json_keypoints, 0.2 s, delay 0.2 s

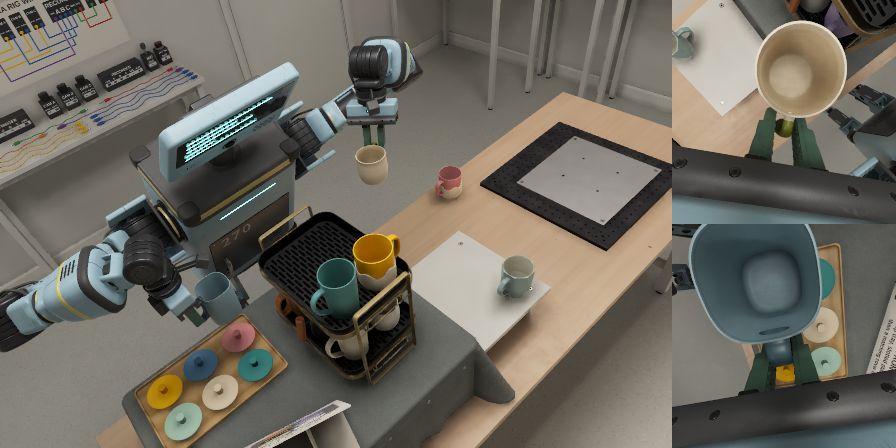R 335 -276 411, 0 11 -99, 100 0 0, 17. L 344 270 515, 16 -21 -97, -80 -60 0, 19. Base. Camera 1089 -352 1237, -61 38 -69, 65 74 -16
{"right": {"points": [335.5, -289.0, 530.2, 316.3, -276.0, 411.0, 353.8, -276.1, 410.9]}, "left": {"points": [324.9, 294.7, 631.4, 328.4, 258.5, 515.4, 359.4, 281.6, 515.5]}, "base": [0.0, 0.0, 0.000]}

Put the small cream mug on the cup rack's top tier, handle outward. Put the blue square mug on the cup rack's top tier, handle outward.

{"right": {"points": [371.8, -264.8, 590.1, 361.1, -252.9, 470.8, 381.6, -252.9, 470.7]}, "left": {"points": [419.6, 271.4, 623.3, 417.4, 239.0, 507.3, 436.9, 243.9, 507.3]}, "base": [0.0, 0.1, 0.000]}
